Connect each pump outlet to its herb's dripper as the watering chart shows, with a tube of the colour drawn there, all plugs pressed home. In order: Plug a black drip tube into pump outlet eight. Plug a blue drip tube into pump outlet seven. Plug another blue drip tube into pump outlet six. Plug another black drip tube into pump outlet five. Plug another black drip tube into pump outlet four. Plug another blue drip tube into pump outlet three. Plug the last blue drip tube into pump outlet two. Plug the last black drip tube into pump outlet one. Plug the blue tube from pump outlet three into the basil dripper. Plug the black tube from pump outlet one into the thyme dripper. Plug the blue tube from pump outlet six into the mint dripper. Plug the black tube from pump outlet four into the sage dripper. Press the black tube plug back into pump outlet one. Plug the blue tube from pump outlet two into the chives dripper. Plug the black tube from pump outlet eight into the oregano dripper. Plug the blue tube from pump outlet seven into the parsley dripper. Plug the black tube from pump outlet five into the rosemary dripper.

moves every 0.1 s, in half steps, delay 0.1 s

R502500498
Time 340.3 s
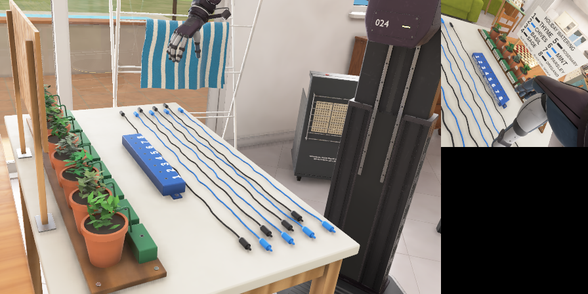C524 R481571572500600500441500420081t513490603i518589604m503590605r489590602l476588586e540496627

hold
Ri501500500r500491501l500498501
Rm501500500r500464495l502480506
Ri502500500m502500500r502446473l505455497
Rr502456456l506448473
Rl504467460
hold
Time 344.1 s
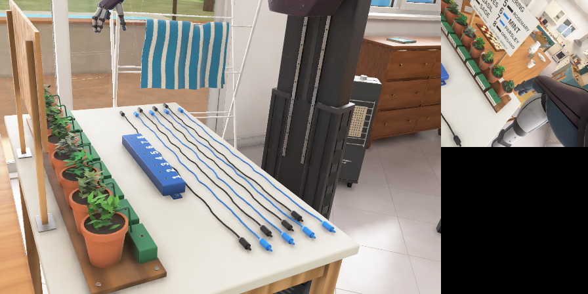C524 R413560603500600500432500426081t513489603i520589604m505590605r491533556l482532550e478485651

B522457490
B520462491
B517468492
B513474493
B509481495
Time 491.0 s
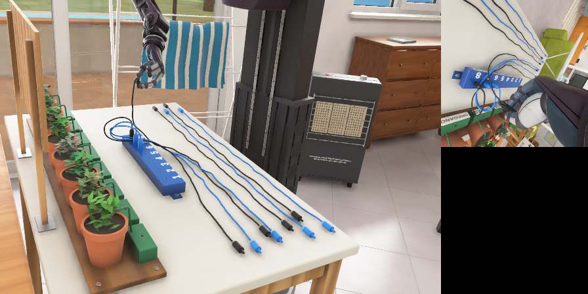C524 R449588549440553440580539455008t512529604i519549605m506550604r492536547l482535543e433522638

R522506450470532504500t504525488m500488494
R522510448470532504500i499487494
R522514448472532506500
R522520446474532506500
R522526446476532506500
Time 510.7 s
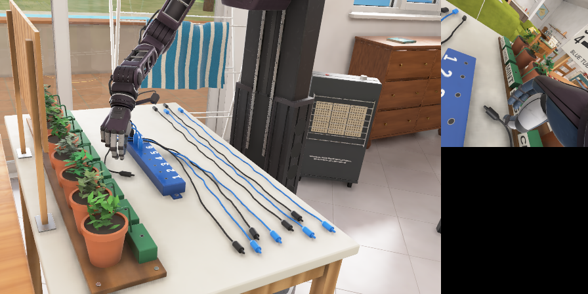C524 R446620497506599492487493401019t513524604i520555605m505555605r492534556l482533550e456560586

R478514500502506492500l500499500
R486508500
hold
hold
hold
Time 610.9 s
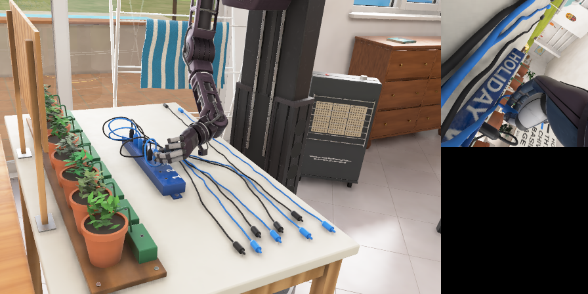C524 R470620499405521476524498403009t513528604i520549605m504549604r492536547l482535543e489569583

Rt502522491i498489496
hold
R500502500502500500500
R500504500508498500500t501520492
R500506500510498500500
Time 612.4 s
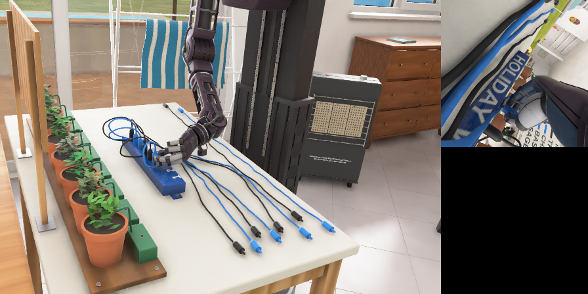C524 R470622499405522476525503403009t513528604i520549606m506549605r492536547l482535543e489569583

Rt506539475i496478488m498480487
R500504500t506539475r500499500
R500506500t506540475m499479487r500500499e496496492
R500508500t506539476e494496488
R498510500t505537478i496479490m498480488e494496490
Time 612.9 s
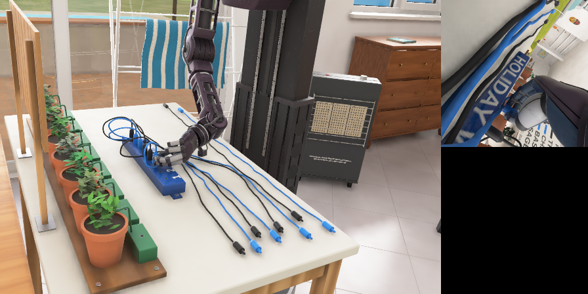C524 R470623499405522476525503403007t513529604i519548605m505549605r492536547l482535543e488568581

R498510500502500498500t505535480i497481491m499482489e496498494
R498508502t505532483i497482492m499483491e498500498
R498508502t505530485i497484493m499484491
Rt505529486
Ri501482492
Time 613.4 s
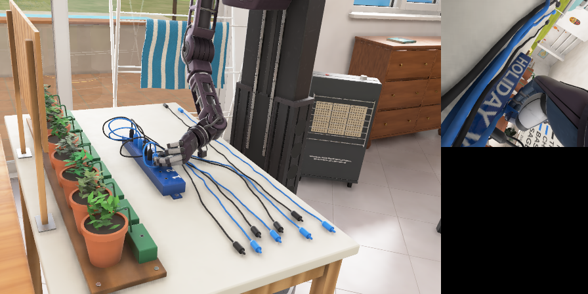C524 R470624500406523476525503403008t511528604i514549605m503548605r492536547l482535543e488568581

Rt506532483i503481491
R500502498500500498500t506534481i503480490m501484491
Rt506536480i502479490
Ri500480490m500483490
Ri498480491
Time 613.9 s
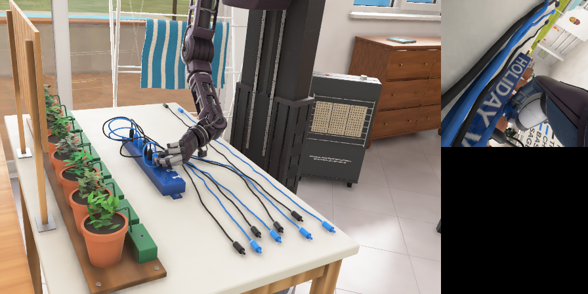C524 R470623499406523476525503403007t512528604i518548605m506548605r492536547l482535543e487568581

Rt506534482i497481492m498483491
R498506502t505533483i496482492
Rt505531486i496484493m498485493
R498504502t504525489i497488494m498488494r500499501l500500501
R498500502t502511497i499497498m500497498r500498503l501499503
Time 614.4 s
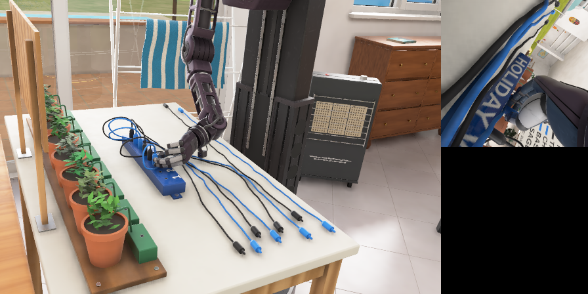C524 R470624499406523476525503403008t511528604i518548606m503548605r492536547l482535543e487568581

Rt502498500i501505500m503505500r500498505l501498506
Rt501495501i501506500m502506500l500499503
R498496500504498490500i501506500m501506500l500500502
R498492500508492476500t501496500i501505500m500503500r500500502l500500501
R498488502508490466500t500499500i501503500
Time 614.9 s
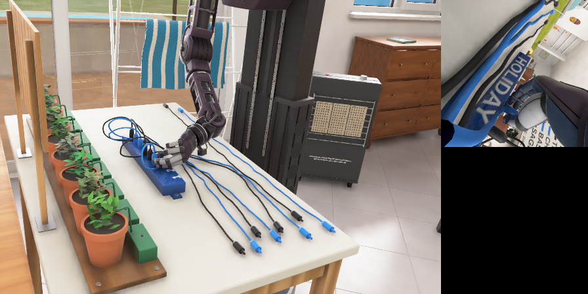C524 R470623500408531475527504404020t513524605i520555605m505556605r492534552l482533548e485569585

R498486502508488464500i500500499r500500502l500500501
R496486500510488466500i500499500m500499500r500500502l500500501
R496486500512488466500i500499500l500500501
R496486500512488466500l500500501
R496488500512488466500
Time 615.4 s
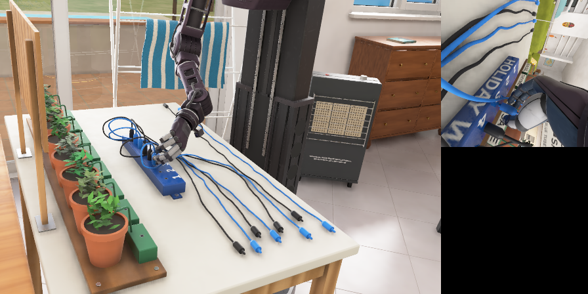C524 R469621500425560471538503408019t513523605i520555605m505555605r492534555l482533549e475568594

R496488498512488466500
R496490498514488466500
R496490498516488466500
R496490500516486466500
R496492500518486466500
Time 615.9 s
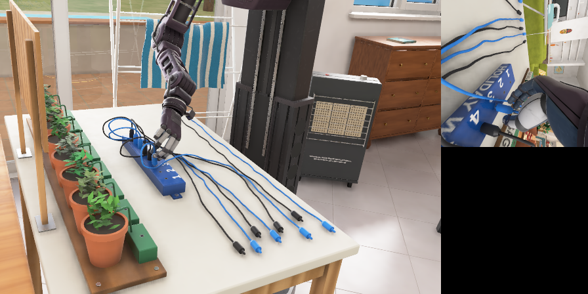C524 R469619500446579472547501412019t513523605i520555605m505555605r492534555l482533550e463564593

R496496498518488466500
R496498498520488468500
R496498498520488468500
R496498498518490472500
R496500498514492478500e460458464
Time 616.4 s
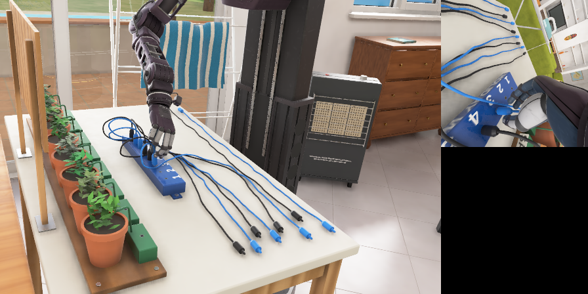C524 R469618500475595482558500418019t513523605i520555605m505555605r492534555l482533550e445552585

R498500498508496488500
hold
hold
R502500500502500500500
hold
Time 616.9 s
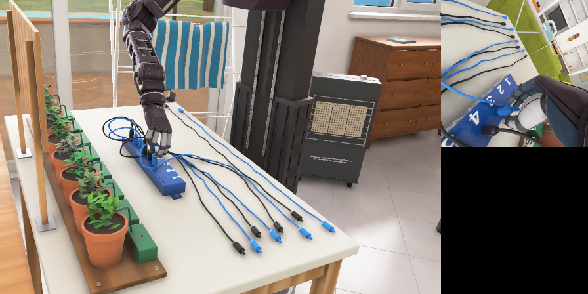C524 R468618500480597485559500420019t513523605i520555605m505555605r492534555l482533550e442548582

hold
R500500498t500506500i500495500m500495500
hold
R500500498t500506500i500495500m500494500
Rt500502500i499498500m500499500
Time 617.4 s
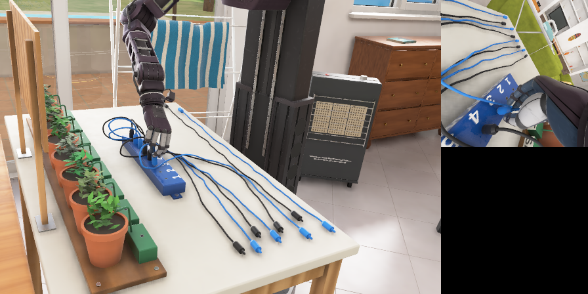C524 R468618500480597485559500420009t513529605i520551605m505550606r492534555l482533550e442548581

R504502500t501512496i499494498m500494497r500500499
R506504502t503524489i498488495m499488494r500500498l500500498
R506508502t503523489l501500498
R504512502t502516493i499494498m499491496r500500498
R500516504t501514494m500491496r500500498l501500498
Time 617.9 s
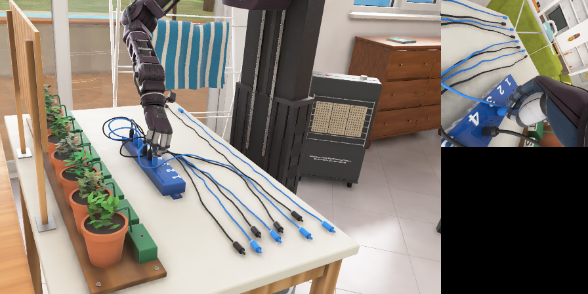C524 R469618500480597485559499420000t513535603i520547604m504549605r492534553l482533548e442548581

R498518506t501514494i498494498r500500498
R500520506t502515493m501490495r500500498l500500498
Rt502516493i498493497m501489495r500500498
R500518502t502517492i498492496m500488494r500501498l500501498
R498518500
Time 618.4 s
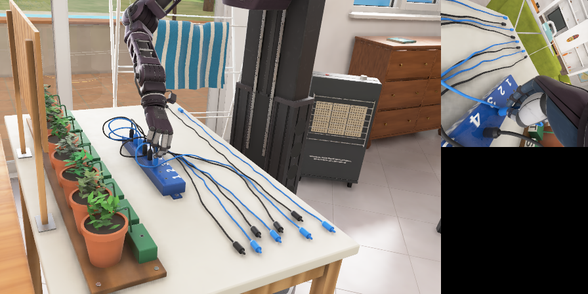C524 R469619500481597484559499420000t513536602i520547604m505551606r492534550l482533546e443549581

Rt502518491i498490496m500486493
R496518502t503519491r499501499
Rt503520490i497490496m500485493
Rt503521489i496489496m499484492
Rt503522489
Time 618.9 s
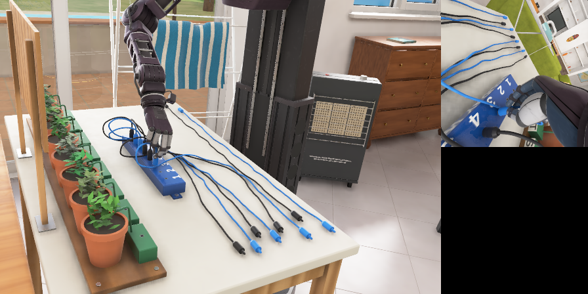C524 R469619500481597484559499420000t513537602i520547604m505551606r491535549l482534544e443549581

Rt504522488i497488495m499483491r500500499l500501499
hold
R496518504t503519491i498490496m497484492r500501498
R494518508t503517492i498491496m497485493l500500499
R492518510t503516493m497486493
R492518510t502514494i498493497m497486494
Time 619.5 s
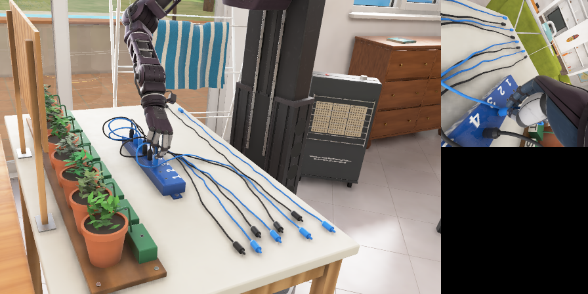C524 R469619500481597484559498420000t512536602i520547604m507552606r491536547l482535543e442549582

R492518510
R496518508t503515494
Rt503517493i498492497
R498510502
hold
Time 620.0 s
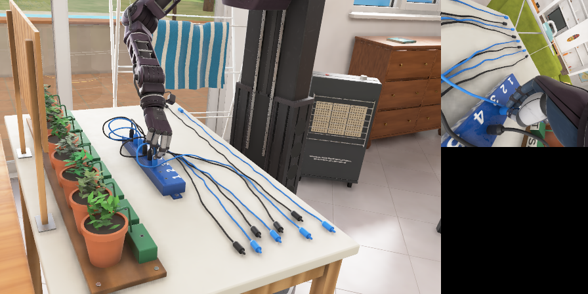C524 R469620501481597484559499420001t512536603i520547604m505552606r491536547l482535543e442549582

Rt502514493i499492497
Rt502513494i499493497m499487494
Rt502511495i499494498m500488495
Rm500488495
hold
R498506502t501506498i499498499m500491496r500500501l500500501
R500504500t501496501i500504501m500498498r500499503l501499502
R500500500t500489502i501508501m500502499r500497506l501498506
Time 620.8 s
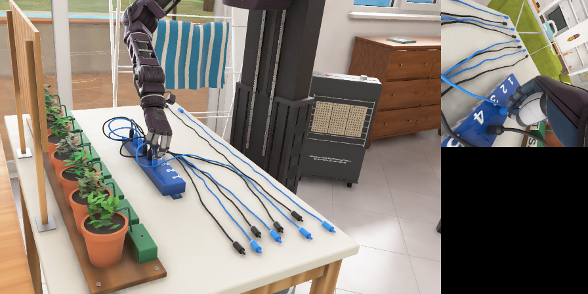C524 R469620501481597485559499420000t512536603i520546604m505552607r491536547l481535543e442549582

R504496500t500488502i501509501m500503499r500498507l500499504
R514488508t500490501i500508500m500503499l500499502
R526476520t500496500i499503500r500500503l500500501
R536460536502496500500l500500501
R542446550506490498500i499499500
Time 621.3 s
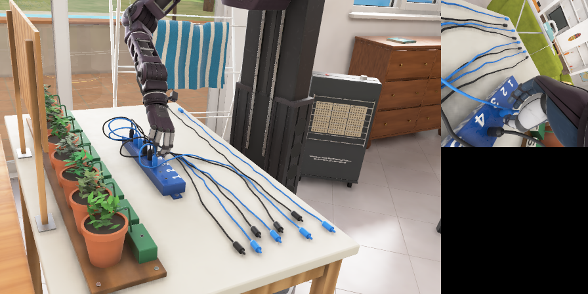C524 R471617503480597485559500420020t513524605i521556605m505555605r491534555l482533548e442549584

R529436564512484496500l500500501
R515434578516480494500m500499500
R503450594518476494500l501500501
R499470606520472492500
R497490608522468490500
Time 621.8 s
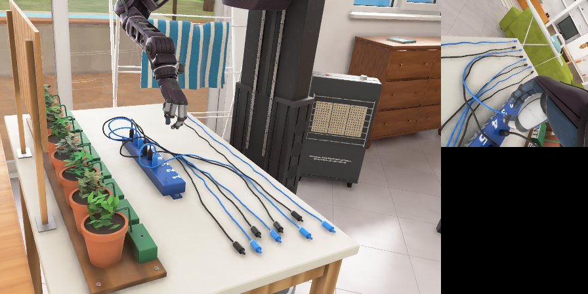C524 R476603520485599492570505429019t513524604i520555605m505555605r491534555l482533549e434542595

R497502602522466488500
R499508592520464488500
R499510588518464488500
R499510582516464488500
R499510582514462488500
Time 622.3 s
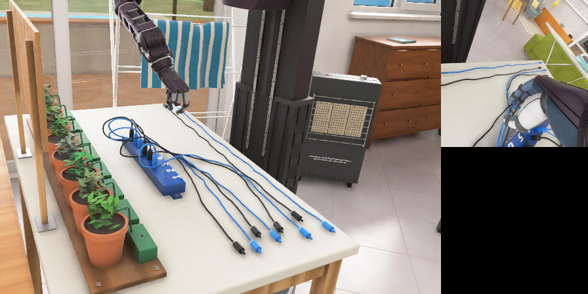C524 R476603546494600505588508453019t513524604i520555605m505555605r491534555l482533549e427532605

R501510578512462488500
R503510578510462490500
R503510578508462490500
R505510580506460490500
R505510582504460492500
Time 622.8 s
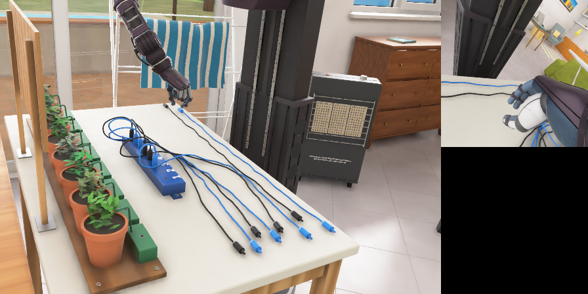C524 R476606568500599513599501488019t513524604i520555605m505555605r491534555l482533549e426528612

R507510584504460492500
R509510590502462494500e502490528
R509512596500462494500
R509512604500462496500
R511516610500464496500
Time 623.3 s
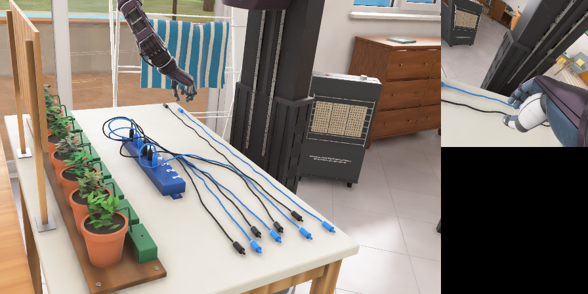C524 R478608591502599515597495522019t513524604i520555605m505555605r491534555l482533549e427526621

R509524614498468496500
R503534608498472498500
R497542590500476500500
R491546570500482500500
R490542544500490500500
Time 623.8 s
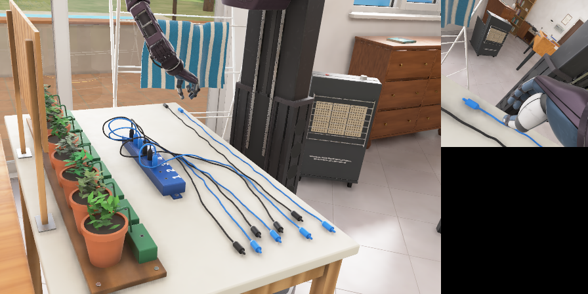C524 R479616617500599513589494546019t513524604i520555605m505555605r491534555l482533549e430526630

R492534528500494500500
R496520512
R498508504
hold
hold
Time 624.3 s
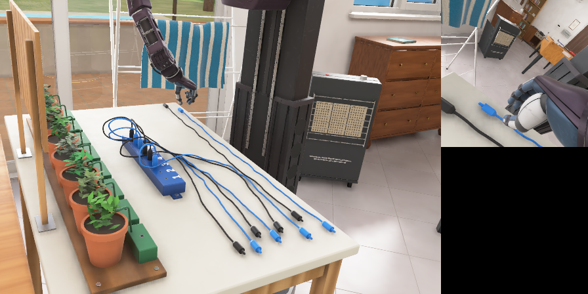C524 R477622623500599513587494549019t513524604i520555605m505555605r491534555l482533549e431528629

R494508508
R488516520
R484526530
R484532530
R490534518
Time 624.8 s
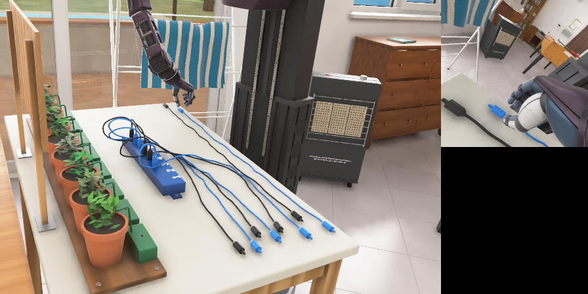C524 R475627627500599513587494549019t513524604i520555605m505555605r491534555l482533549e432528630

R496530506500500502500
R500524500
R502516498
R502508498
hold
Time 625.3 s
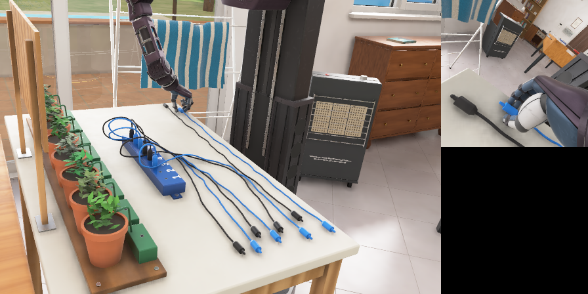C524 R474632629499599513587495549018t513524604i520555605m505555605r491534555l482533549e433532629

hold
Rt499504500i500496500m500496500
hold
Ri500496500
Rt500505499
Rt502520493i499491497m500492497r500500498l500500499
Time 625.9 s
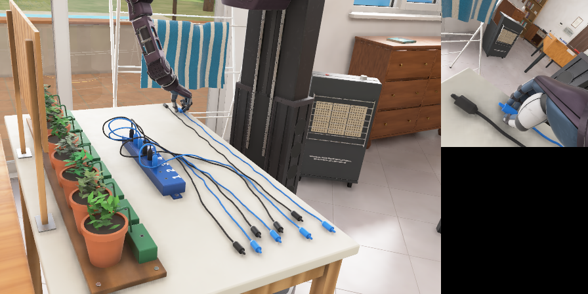C524 R473632629499599513587495549013t513525604i520551605m505551605r491534555l482533549e433532629

Rt504534483i498484493m499485492l500500498
Rt505538478i497481491m499482490r500500497
Rt504534481i497483492m499483491l501500498
Rt504532483m500484492r500500498l501500498
Rt504528486i497485494m500486493r500500498
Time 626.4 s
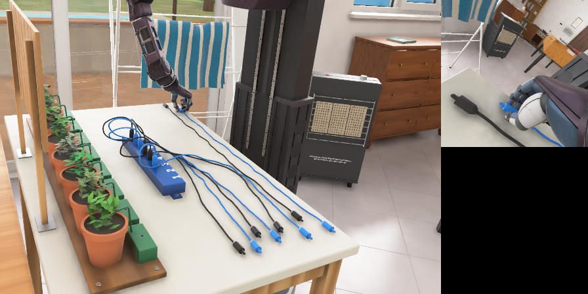C524 R474632629499599513587494549008t513529604i525548604m503550604r492534552l482533547e433532629

R502500498t503524490i493490496m501489495r500500498l500500498
R502494498t502517494i493494498m504492497r500500498e494496494
R502484496t501512496i496495498m504494498r500500498l500500498e492490498
R504472494t500506498i499497499m502497498r500501498
R504462494t500503499i500498499m500499499l500501499
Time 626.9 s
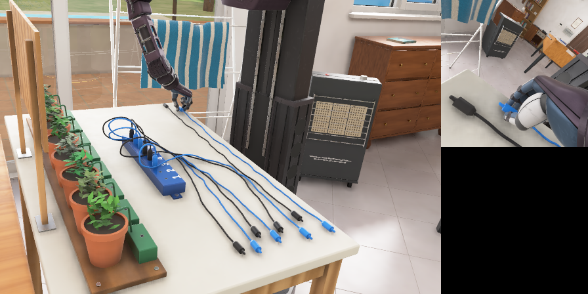C524 R474631629499599513587494549009t513528604i519550605m505550605r492533550l482533544e432531628

R504454494t500503499i500499499l500501500
R504452494t500507498i499497499m500497499r500501500
R504456492t501512496i499494498m500494498
R504466494t502520493i498490497m500491496
Rt502521492i498490496m499490495r500501499l500500499
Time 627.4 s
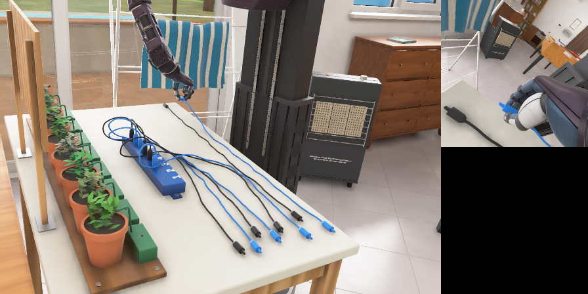C524 R475620627499599513587495549010t513528604i519550605m506550605r492535549l482534544e431524633

Rt502520492
Rt502518494i499490497m499491496l500501499
Rt501516494i500491497m500492496r500501499
R502494498t502519493i499490497m500491496
R502472490498502500500t503524489i498487495m499488494
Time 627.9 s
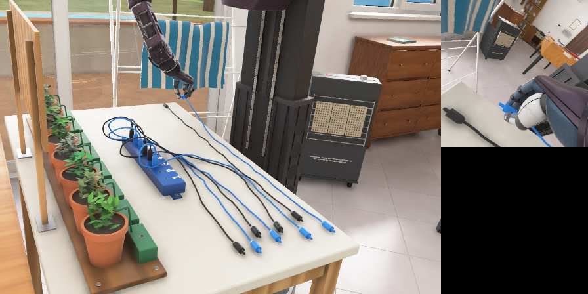C524 R475618627499599513587494549009t513528604i520549605m506550605r492536548l482535543e431522634

R500446480494506502500t502524490i498488495m499489495
R496420470488508502500t502523490
R492404460484510504500t503525489i498487495m499488494
R488400444482512504500t503527487i498487494m499487493
R485410428480514504500t504528486i497486494m499486493
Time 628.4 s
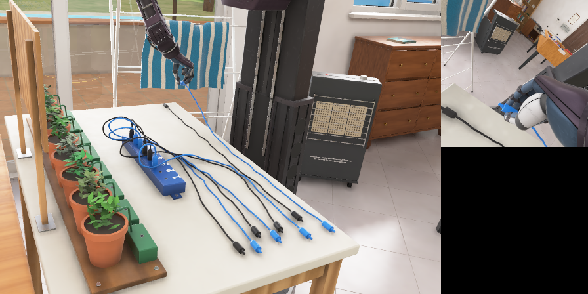C524 R473601620498600504590500544008t513529604i520549605m505550605r492536547l482535543e431511642

R481430412476516504500t503527487i497487494m499487493
R479450400474518504500t503526488i497488495
R481472394472522504500t503524489i499488495m497488494
R483488392468524506500t503523490i499489496
R485498398468524506500m498489495
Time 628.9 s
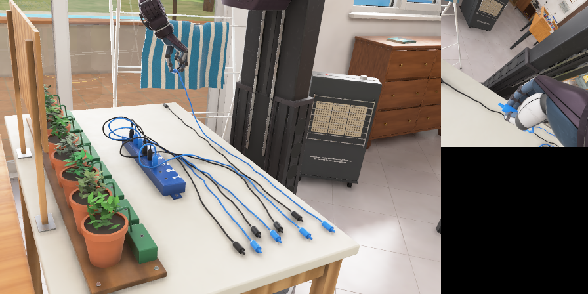C524 R468587594492598481596513525008t513529604i520549605m506550605r492536547l482535543e432504645

R489500406468524506500t503522491
R493502412468526506500t503521491i498489496
R497502418468528506500i499490496
R499502424468528506500t502520492m499490495
R501502428468528506500
